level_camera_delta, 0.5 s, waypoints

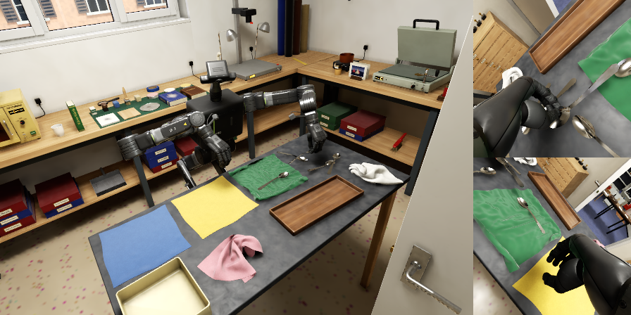R -117 707 1073, 0 100 0, 83 0 -56, 21, tips 15 29 124, 21 64 125, 4 65 125, -12 65 121, -28 66 110. L 314 742 1174, -7 99 14, -43 -16 89, 0, tips 17 -42 123, 24 -53 125, 6 -53 124, -11 -43 56, -22 -42 51. Base. Camera 823, -4 54 84, 100 8 0

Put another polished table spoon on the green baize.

R500500500500500500499t500500500i500500500m500500500r500500500l500500500 L421500437508496504500t503484493i497511495m499505497r500500500l500500500 B500500500
